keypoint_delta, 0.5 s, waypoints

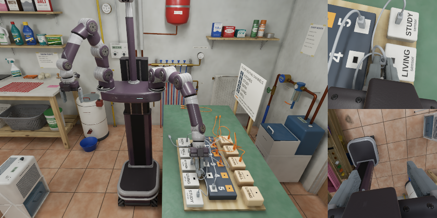R -558 505 1018, 0 100 0, -100 0 1, 94. L 195 747 681, 1 79 -61, -100 0 -1, 12. Base. Camera 823, 1 48 88, 100 -1 0

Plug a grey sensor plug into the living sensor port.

R500500501 L480500495512500500489500500 B500500500
